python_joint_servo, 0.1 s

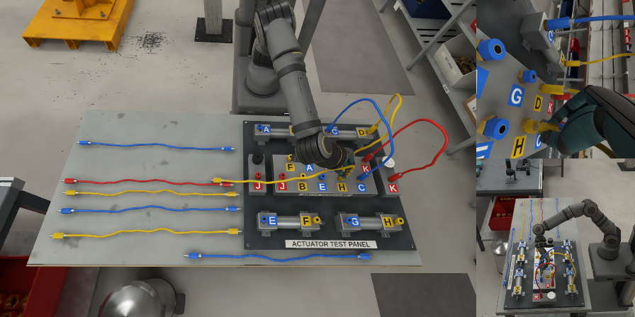R joints 16 34 31 83 38 69 -153, 508 204 909, 40 46 -79, -73 69 3, 1, tips 13 30 104, 13 50 105, 6 37 53. Torso joints 429. Base. Camera 754 -136 1482, -44 5 -89, 0 100 5
arm.servo_j([0.280, 0.597, 0.547, 1.453, 0.663, 1.213, -2.676])
arm.gripper.move(0.001)
arm.move_thumb(0.013, 0.030, 0.104)
arm.move_index(0.013, 0.050, 0.105)
arm.move_middle(0.006, 0.037, 0.053)
torso.move(0.429)
base.move(0.000, 0.000, 0.000)

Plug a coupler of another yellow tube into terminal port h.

arm.servo_j([0.275, 0.616, 0.543, 1.451, 0.657, 1.201, -2.684])
arm.move_thumb(0.017, 0.054, 0.093)
arm.move_index(0.018, 0.025, 0.092)
